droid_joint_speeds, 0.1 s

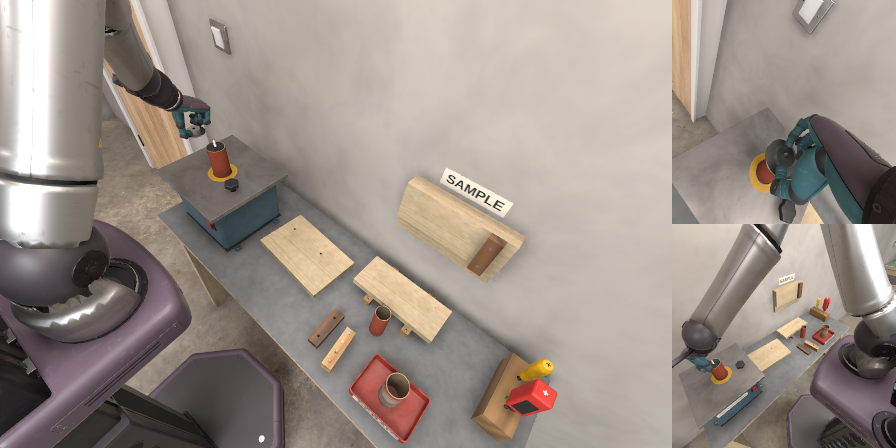R joints -24 38 27 102 98 -31 -86, 475 360 349, 0 0 -100, 96 29 0, 16, tips 17 26 106, 17 68 107, 6 45 63, -10 43 56, -22 42 51. Torso joints 835. Base. Camera 96 -393 876, 54 35 -76, 61 -79 7

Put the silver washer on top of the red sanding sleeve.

[0.08, 0.05, -0.09, 0.00, -0.08, 0.04, 0.13, 1.00, 0.000, 0.000, 0.000, 0.000, 0.000, 0.000, 0.000, 0.000, 0.000, 0.000, 0.000, 0.000, 0.000, 0.000, 0.000, 0.000, 0.000, 0.000, 0.00]
